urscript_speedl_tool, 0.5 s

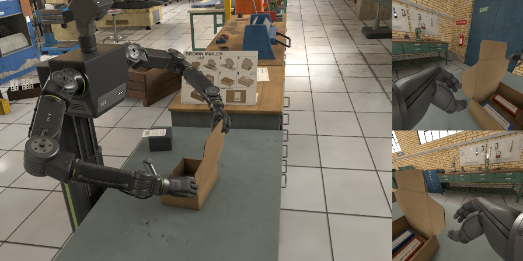R -78 723 1093, 18 67 72, 98 -10 -15, 26, tips 12 20 105, 18 59 105, 3 59 105, -11 59 102, -23 61 92. L 46 721 1511, -37 65 -66, -81 11 57, 26, tips 13 -20 104, 17 -59 105, 3 -59 105, -10 -59 102, -23 -61 92. Base. Camera 900, -3 43 90, 100 6 0

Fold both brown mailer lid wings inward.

speedl(in_tool([0.008, 0.024, 0.015, -0.14, 0.28, 0.33]), a=5) # right
rq_move(173) # right
set_thumb([0.000, 0.000, 0.000]) # right
set_index([0.000, 0.000, 0.000]) # right
set_middle([0.000, 0.000, 0.000]) # right
set_ring([0.000, 0.000, 0.000]) # right
set_little([0.000, 0.000, 0.000]) # right
speedl(in_tool([-0.007, -0.065, 0.011, 0.21, 0.23, -0.39]), a=5) # left
rq_move(171) # left
set_thumb([0.000, 0.000, 0.000]) # left
set_index([0.000, 0.000, 0.000]) # left
set_middle([0.000, 0.000, 0.000]) # left
set_ring([0.000, 0.000, 0.000]) # left
set_little([0.000, 0.000, 0.000]) # left
set_base([0.000, 0.000, 0.000])
